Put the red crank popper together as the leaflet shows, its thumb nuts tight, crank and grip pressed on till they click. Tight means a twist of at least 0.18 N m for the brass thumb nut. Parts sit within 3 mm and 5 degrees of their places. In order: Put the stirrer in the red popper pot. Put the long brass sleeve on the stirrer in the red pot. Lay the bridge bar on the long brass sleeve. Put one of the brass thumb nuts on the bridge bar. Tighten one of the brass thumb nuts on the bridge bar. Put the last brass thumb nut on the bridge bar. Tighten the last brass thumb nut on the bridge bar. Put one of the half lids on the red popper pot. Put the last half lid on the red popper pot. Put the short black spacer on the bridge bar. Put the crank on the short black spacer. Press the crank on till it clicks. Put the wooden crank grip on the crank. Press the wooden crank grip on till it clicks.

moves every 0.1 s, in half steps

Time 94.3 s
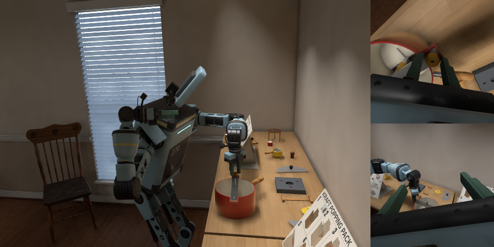C515 R484579572598508518520464409110e431645529 L556676612500600501585499552036e570623687

L500500500498398500500e500494502
L500500500498396500500
L500500500498396500500
L500502500500396500500
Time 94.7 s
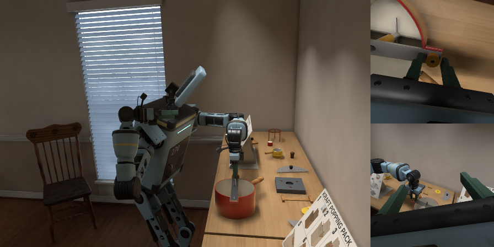C515 R484579572598508518520464409110e431645529 L556676612500600500514500599036e570623688

L500500500500396498500
L500498500498398498500
L500500500498398500500
L500500500498396500500
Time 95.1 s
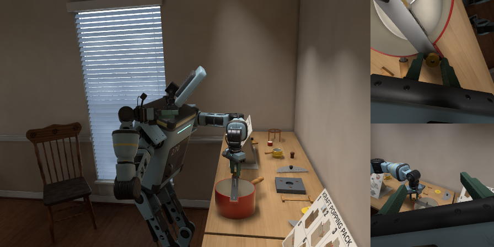C515 R484579572598508518520464409110e431645529 L556676612500600500440500580036e570623688

L500500500498396500500
L500500500498396498500
L500500500500396498500
L500500500500398500500
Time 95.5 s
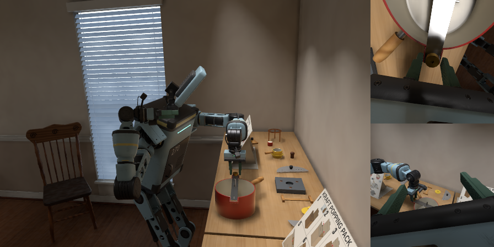C515 R484579572598508518520464409110e431645529 L556676612501600500403500523036e570623687

L500500500498398500500
L500500500498396500500
L500500500498396500500
L500500500500396498500
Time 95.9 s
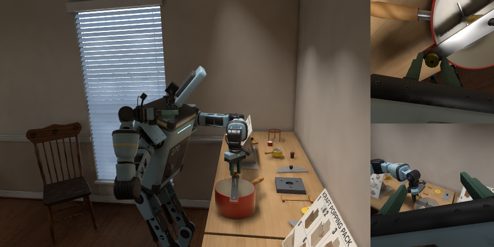C515 R484579572598508518520464409110e431645529 L556676612500600500420500440036e570624688

L500500500500396498500
L500500500498398500500
L500500500498398500500
L500500500500396500500e500494498
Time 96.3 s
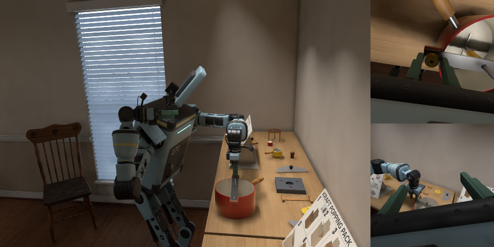C515 R484579572598508518520464409110e431645529 L556676612500600500487500401036e570624688

L500500500500398500500
L500500500500398498500
L500498500498396498500
L500500500498404500500
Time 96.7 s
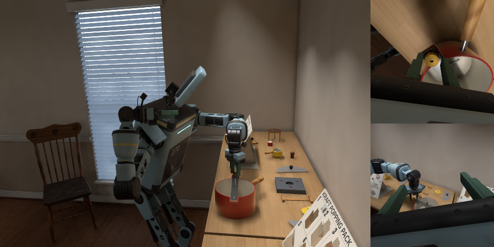C515 R484579572598508518520464409110e431645529 L556676612500600500552500415036e570623687

L500500500500440500500
hold
L500500500500498500500
L500500500500500500481
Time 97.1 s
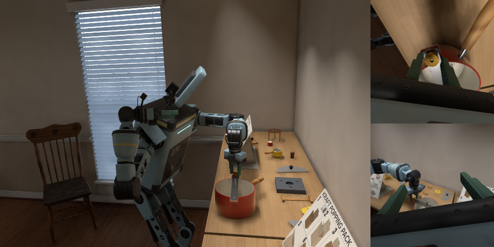C515 R484579572598508518520464409110e431645529 L556676612500600501573500432036e570623687

hold
L500500500
hold
L502500500500508500500
L502500500500544500491
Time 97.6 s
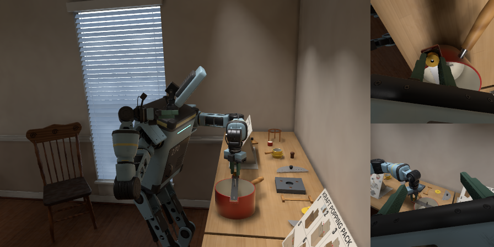C515 R484579572598508518520464409110e431645529 L556676612500600501573501431025e570623687

L502500500500582500500
L502500500500600500500
L502500500502604502500
L502500498502604502500
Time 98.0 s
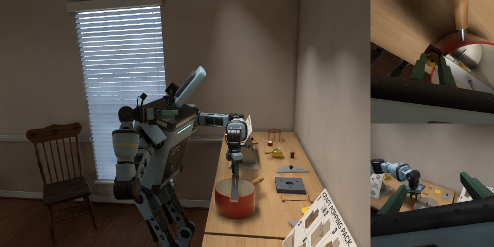C515 R484579572598508518520464409110e431645529 L556676612500600500520500402025e570623688

L502500498502604500500
L502500498502604500500
L502500498502604500500
L502500498502604500500
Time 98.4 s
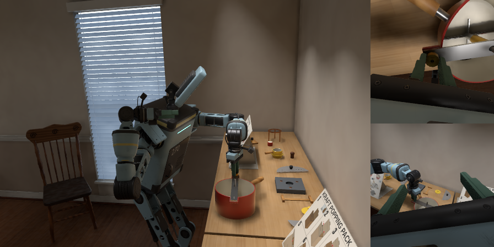C515 R484579572598508518520464409110e431645529 L556676612500600500437500422025e570623688

L502500498502604500500
L502500498502604500500
L502500498502602500500
L500500498502604500500
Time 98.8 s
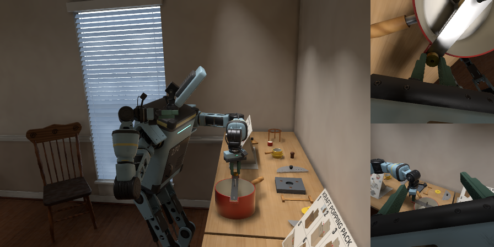C515 R484579572598508518520464409110e431645529 L556676612500600500401500489025e570623688

L500500498500604500500
L500500498500604500500
L500500498502604500500
L500500498502604500500
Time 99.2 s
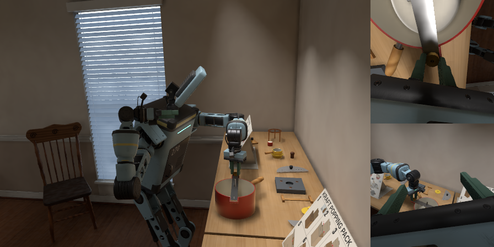C515 R484579572598508518520464409110e431645529 L556676612500600500416500555025e570623688

L500500498502604502500
L500500498502604502500
L498500498502604502500
L498500498502604502500
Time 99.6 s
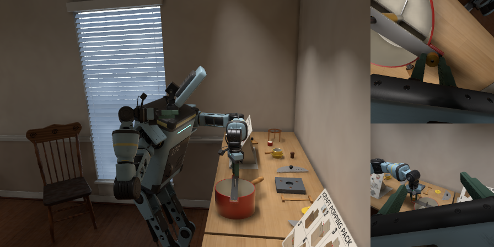C515 R484579572598508518520464409110e431645529 L556676612500600499490501600025e570623688

L498500498502602500500
L498500498504602500500
L498498498504604500500
L500498500502604500500
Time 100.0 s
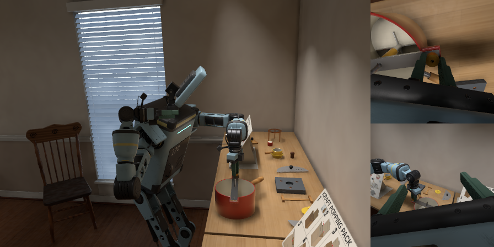C515 R484579572598508518520464409110e431645529 L556676612500600500563500578025e570623688

L500498500502604500500
L500498500502604500500
L500498500502596500500
L500498500502560500500
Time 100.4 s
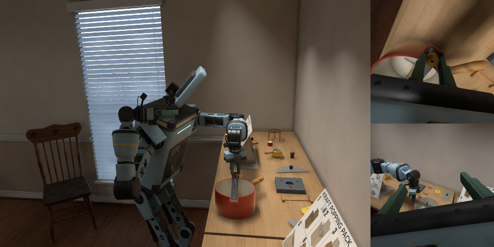C515 R484579572598508518520464409110e431645529 L556676612500600499599500512025e570623688

hold
hold
L500498500502500500500
hold
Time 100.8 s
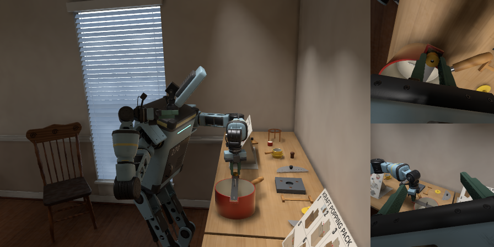C515 R484579572598508518520464409110e431645529 L556676612500600500600500503025e570623688

L500498500502500500511
hold
hold
hold
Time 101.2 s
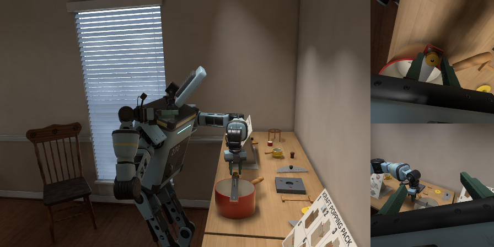C515 R484579572598508518520464409110e431645529 L556676612500600500600500503036e570623687

L500502500500494500500
L500500500500456500500
L500500500498418498500
L500500500498400498500
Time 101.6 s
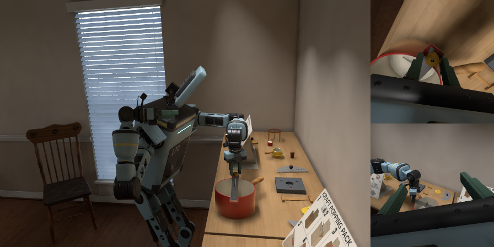C515 R484579572598508518520464409110e431645529 L556676612500600500594500534036e570623687

L500500502498396500500
L500500500498396500500
L500500500500398500500e500494500
L500500500500398500500
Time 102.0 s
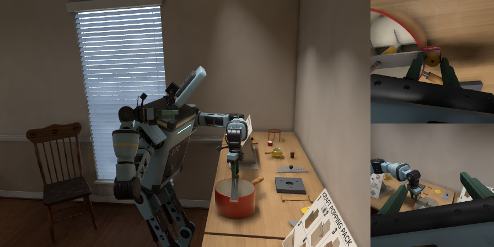C515 R484579572598508518520464409110e431645529 L556676612500600500542500591036e570623687

L500500500498396498500
L500500500498396498500
L500500500498398500500
L500500500498398500500
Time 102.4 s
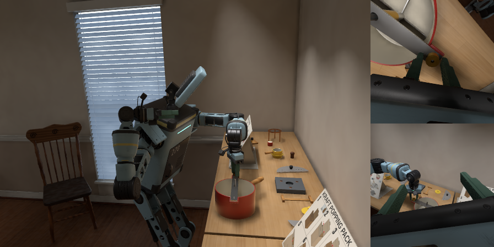C515 R484579572598508518520464409110e431645529 L556676612500600500466500594036e570623688

L500500500498396500500
L500500500498396500500
L500500500500396500500
L500500500500396498500
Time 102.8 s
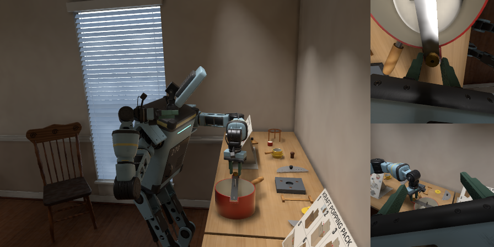C515 R484579572598508518520464409110e431645529 L556676612500600500409500541036e570623688

L500500500498398498500
L500500500498398498500
L500500500498398500500
L500500500498396500500
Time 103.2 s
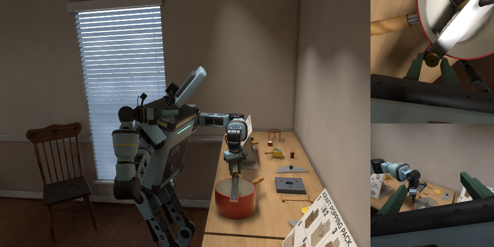C515 R484579572598508518520464409110e431645529 L556676612500600500406500466036e570623688

L500500500500396500500
L500500500500398500500
L500500500498398500500
L500500500498396498500
